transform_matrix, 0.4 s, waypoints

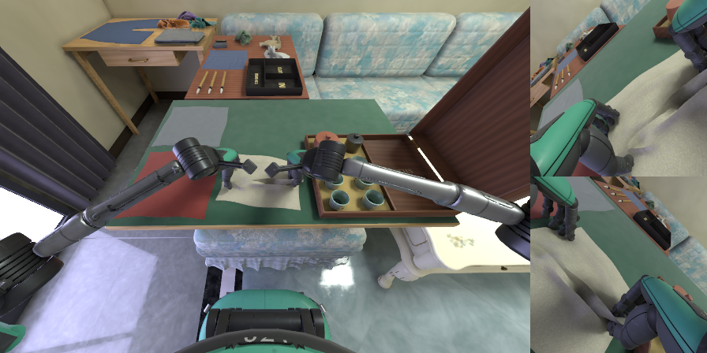R 486 -86 775, 0 0 -100, 98 17 0, 1, tips 15 28 124, 21 44 123, 4 45 125, -13 47 122, -27 49 109. L 493 100 775, 1 -1 -100, -99 16 -1, 66, tips 15 -13 124, 21 -99 126, 4 -89 125, -12 -79 122, -27 -73 109. Base. Head 0 42. Camera 168 0 1218, 59 0 -81, 0 -100 0
right matrix: -0.173 0.985 0.003 0.486 0.985 0.173 -0.005 -0.086 -0.005 0.002 -1.000 0.775; gripper: 0.001; thumb: 0.015 0.028 0.124; index: 0.021 0.044 0.123; middle: 0.004 0.045 0.125; ring: -0.013 0.047 0.122; little: -0.027 0.049 0.109
left matrix: -0.164 -0.987 0.006 0.493 -0.987 0.164 -0.009 0.100 0.008 -0.007 -1.000 0.775; gripper: 0.066; thumb: 0.015 -0.013 0.124; index: 0.021 -0.099 0.126; middle: 0.004 -0.089 0.125; ring: -0.012 -0.079 0.122; little: -0.027 -0.073 0.109
base: 0.000 0.000 0.000
head: -0.001 0.734

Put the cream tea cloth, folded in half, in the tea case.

right matrix: -0.173 0.985 0.004 0.487 0.985 0.173 -0.005 -0.086 -0.006 0.003 -1.000 0.774; gripper: 0.000; thumb: 0.016 0.035 0.123; index: 0.021 0.042 0.123; middle: 0.004 0.044 0.124; little: -0.028 0.049 0.109
left matrix: -0.163 -0.987 -0.001 0.493 -0.987 0.163 -0.008 0.100 0.008 -0.001 -1.000 0.774; gripper: 0.058; thumb: 0.015 -0.019 0.124; index: 0.021 -0.103 0.125; middle: 0.004 -0.083 0.125; ring: -0.012 -0.071 0.122; little: -0.027 -0.065 0.109
head: 0.001 0.734
